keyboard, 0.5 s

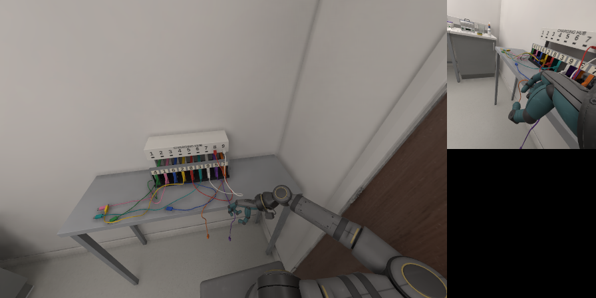R 46 585 320, -45 81 -38, -79 -16 59, 15, tips 14 20 91, 14 58 92, 6 37 62. Base. Camera 1502, 0 59 81, 100 0 0

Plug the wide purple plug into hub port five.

> d29 f91 s6 k14 e10 j5 x1
